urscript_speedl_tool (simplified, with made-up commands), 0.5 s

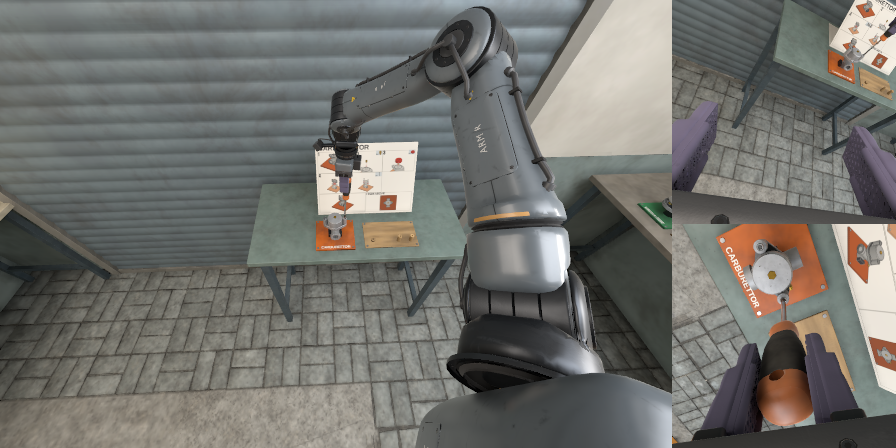R 30 575 614, 1 100 0, 17 -1 98, 33. L -453 364 -135, 12 53 84, 95 -30 4, 94. Base. Head -65 52. Camera 862, 0 79 62, 100 0 0

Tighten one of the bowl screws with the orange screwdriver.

right: speedl(in_tool([-0.003, 0.003, 0.000, 0.00, 0.01, 2.13]), a=5)
right: rq_move(192)
left: speedl(in_tool([0.000, 0.000, 0.000, 0.00, 0.00, 0.00]), a=5)
left: rq_move(0)
set_base([0.000, 0.000, 0.000])
set_head([0.00, 0.00])
